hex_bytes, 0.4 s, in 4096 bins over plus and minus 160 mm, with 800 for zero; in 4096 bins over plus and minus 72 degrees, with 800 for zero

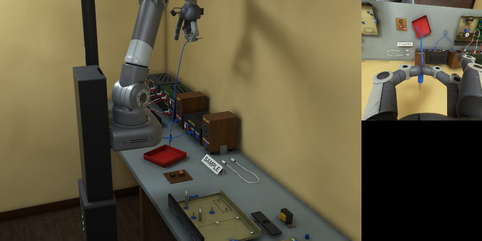R 43 444 2219, -2 100 5, -38 -5 92, 0, tips 0 -12 158, 30 95 176, 0 8 160, -30 95 176. Base. Camera 1860, 0 36 93, 100 0 0

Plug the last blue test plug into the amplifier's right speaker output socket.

B21D6E8507E47EC803FFF800800800800800800800800800800800800800800800
